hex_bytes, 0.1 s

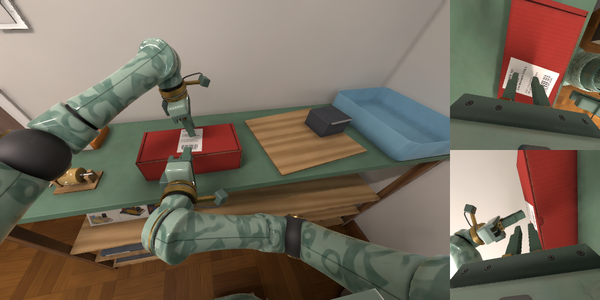R -100 315 288, -7 17 98, 1 98 -17, 14. L -109 320 403, 17 98 6, 18 3 -98, 28. Base. Head -10 46. Camera 448, 0 72 70, 100 0 0

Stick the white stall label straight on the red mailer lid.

800800800800800800DF07FF89081380F7FE800BED800800800800800
